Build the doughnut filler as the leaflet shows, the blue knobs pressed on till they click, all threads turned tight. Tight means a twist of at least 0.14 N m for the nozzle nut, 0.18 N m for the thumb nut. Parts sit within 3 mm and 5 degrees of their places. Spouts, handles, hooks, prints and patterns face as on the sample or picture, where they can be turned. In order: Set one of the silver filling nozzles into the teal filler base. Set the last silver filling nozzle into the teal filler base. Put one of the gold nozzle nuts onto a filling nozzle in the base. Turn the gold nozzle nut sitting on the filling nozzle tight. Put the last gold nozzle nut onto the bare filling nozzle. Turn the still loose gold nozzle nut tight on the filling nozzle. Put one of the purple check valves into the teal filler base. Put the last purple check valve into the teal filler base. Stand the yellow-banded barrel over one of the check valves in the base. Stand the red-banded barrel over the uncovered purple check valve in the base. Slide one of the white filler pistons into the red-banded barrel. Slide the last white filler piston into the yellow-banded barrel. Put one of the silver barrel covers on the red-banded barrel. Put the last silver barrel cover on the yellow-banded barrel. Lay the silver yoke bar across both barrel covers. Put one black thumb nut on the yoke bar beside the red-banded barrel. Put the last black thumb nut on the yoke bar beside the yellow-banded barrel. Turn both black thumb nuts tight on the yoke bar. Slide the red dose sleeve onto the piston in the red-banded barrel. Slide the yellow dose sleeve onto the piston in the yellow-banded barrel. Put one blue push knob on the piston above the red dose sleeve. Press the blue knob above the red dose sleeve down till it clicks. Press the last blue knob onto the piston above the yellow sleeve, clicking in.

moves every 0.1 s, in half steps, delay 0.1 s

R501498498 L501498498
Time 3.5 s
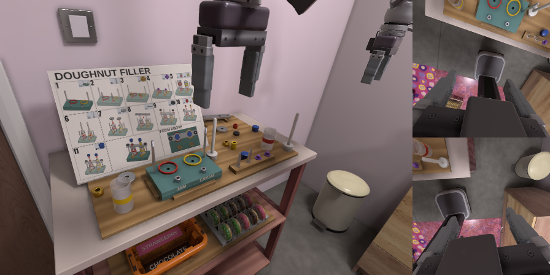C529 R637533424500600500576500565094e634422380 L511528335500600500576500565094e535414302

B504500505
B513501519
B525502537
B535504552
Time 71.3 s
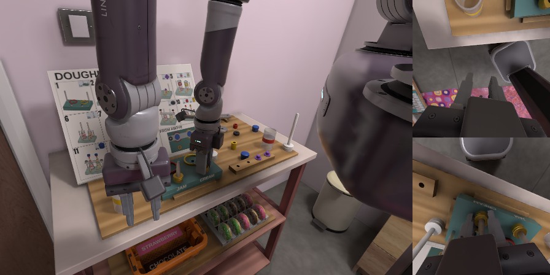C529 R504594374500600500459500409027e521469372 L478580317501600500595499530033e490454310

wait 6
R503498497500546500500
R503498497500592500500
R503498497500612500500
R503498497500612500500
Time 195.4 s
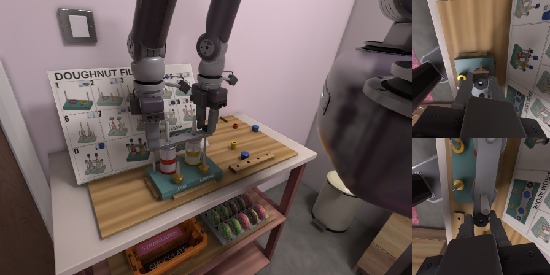C529 R505571394500600500412500548032e529449384 L471573370500600500449500586032e498461335

R502498496500386500500 L501498498500386500500
R501498498500388500500 L503498499502386501500
R501498498500388500500 L501498498502388501500
R501498498500386500500 L501498498500386500500
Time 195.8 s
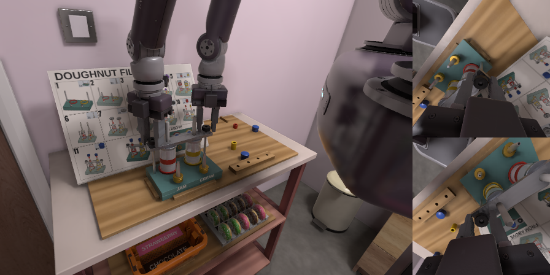C529 R505571393500600500403500478032e529449384 L471573370500600500405501530032e498461335

R501498498500396500500 L501498498500396500500
R503498499499434502500 L503500499500432500500
R503498499499476502500
hold
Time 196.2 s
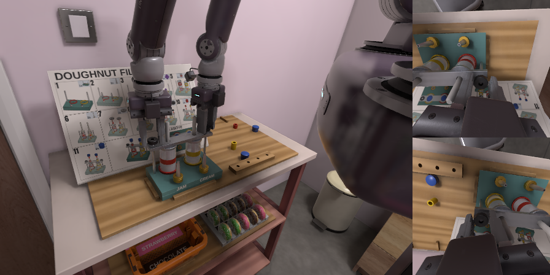C529 R505571393500600500441499419032e529449384 L471573370501600500408501460032e498461335

R501498498502500501468 L501496498500500500468
hold
L501498498
hold
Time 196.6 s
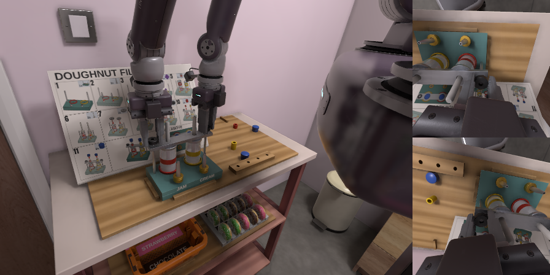C529 R505571393499600500441499419026e529449384 L471573370501600500409500460026e498461335

hold
hold
R501498498500546500500 L501498498500548500500
R501498498501592498500 L501498498500594500500
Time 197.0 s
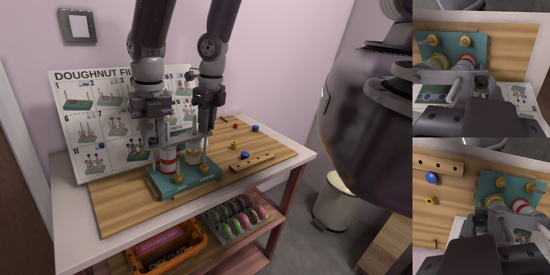C529 R505571393499600500432499427026e529449384 L471573370501600500404501472026e498461335

R501498498501610498500 L501498498500610500500
R501498498500612500500 L501498498500610500500
R501498498500612500500 L501498498500612500500
R501498498500614500500 L501498498500614500500
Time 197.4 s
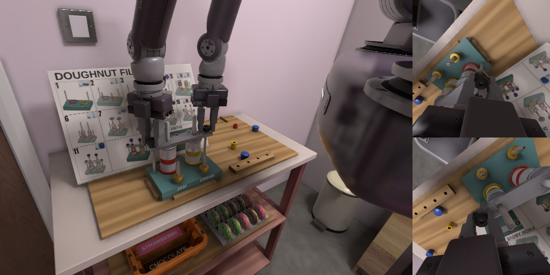C529 R505571393499600500401499490026e529449384 L471573370501600499409501542026e498461335

R501498498498612499500 L501498498500612500500
R501498498498614499500 L501498498500614500500
R501498498498614499500 L501498498500614500500
R501498498500614500500 L501498498500614500500
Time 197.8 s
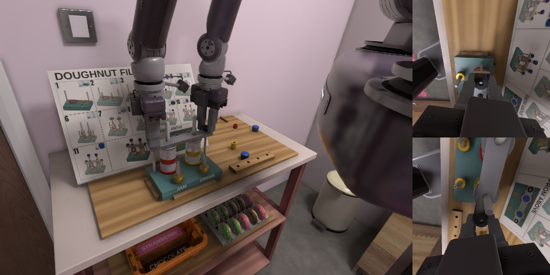C529 R505571393499600500432499573026e529449384 L471573370500600499479501598026e498461335

R501498498500612500500 L501498498500612500500
R501498498498612499500 L501498498500612500500
R501498498498612499500 L500498500500612500500
R501498498498614499500 L500498500500612500500
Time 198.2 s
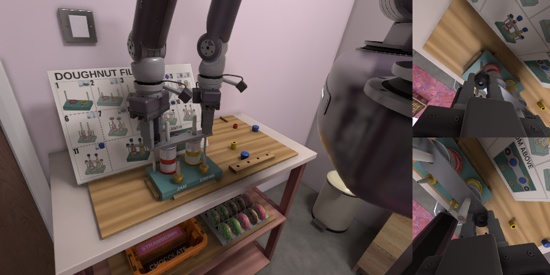C529 R505572393499600500497499600026e529449384 L471573370500600500549500587026e498461335

R501498498498614499500 L500498500500614500500
R501498498497612501500 L500498500500614500500
R501498498499614502500 L500498500500614500500
R501498498499614502500 L500498500500612500500
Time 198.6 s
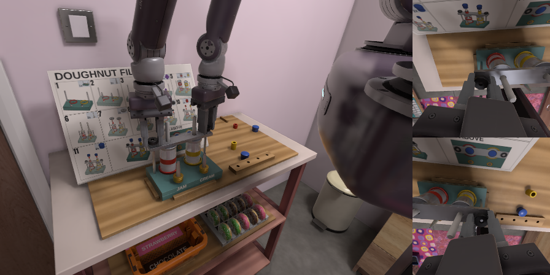C529 R505572393500600500579500562026e529450384 L471573370500600500599500512026e498461335

R501498498499614502500 L500498500500612500500
R501498498499612502500 L500498500500614500500
R501498498499612502500 L502498501500612500500
R501498498499612502500 L502498501500612500500
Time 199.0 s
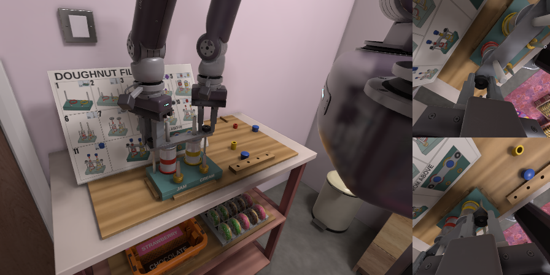C529 R505572393500600500600500494026e529450384 L471573370500600500583500444026e498461335

R501498498499614502500 L503498499500614500500
R501498498499612502500 L503498499500612500500
R501498498500612500500 L503498499500612500500
R501498498500614500500 L503498499500614500500
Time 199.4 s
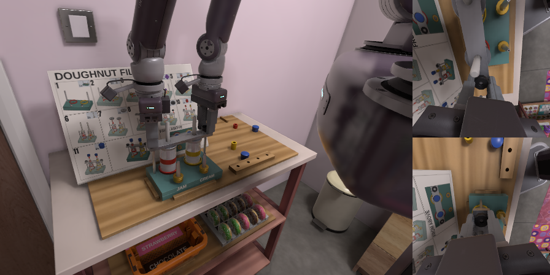C529 R505572393500600500563500422026e529450384 L471573370500600500515500401026e498461335

R501498498500614500500 L503498499500612500500
R501498498500604500500 L503498499500604500500
R501498498500566500500 L503498499500566500500
L501498498500528500500
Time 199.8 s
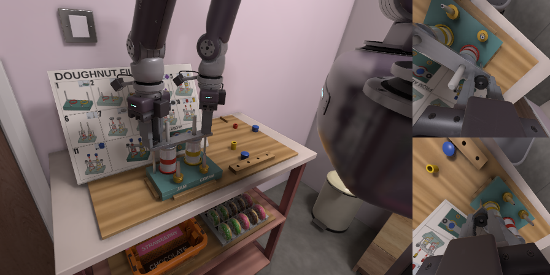C529 R505572393500600500488500401026e529449384 L471573370501600500439500420026e498461335

hold
R501498498500500500500
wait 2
R501498498500500500510 L503498499500498500510
R501498498500500500506 L503498499500498500506
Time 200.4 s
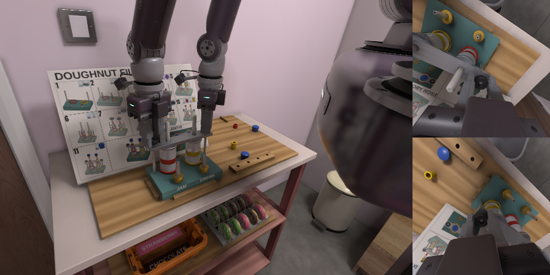C529 R505572393500600500486500401026e529450384 L471573370501600500438500422026e498461335

hold
hold
R503498499500492500500 L501498498499494502500
R503498499500454500500 L501498498500454500500
